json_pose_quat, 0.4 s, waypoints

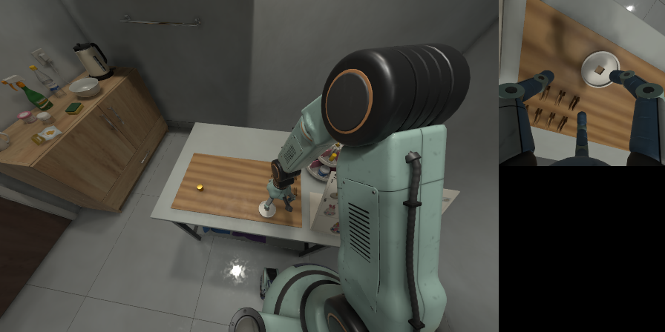R 343 146 864, 0 0 -100, 9 100 0, 93, tips 0 -55 146, 47 27 147, -47 27 147. Base. Camera 39 220 1559, 55 8 -83, 14 -99 0
{"arm": {"position": [0.343, 0.146, 0.864], "rotation": [0.001, 0.043, 0.999, 0.000], "gripper": 0.093, "thumb": [0.000, -0.055, 0.146], "index": [0.047, 0.027, 0.147], "middle": [-0.047, 0.027, 0.147]}, "base": [0.000, 0.000, 0.000]}

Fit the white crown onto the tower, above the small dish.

{"arm": {"position": [0.315, 0.175, 0.825], "rotation": [0.000, 0.052, 0.999, 0.000], "gripper": 0.094, "index": [0.048, 0.027, 0.147], "middle": [-0.047, 0.028, 0.146]}}
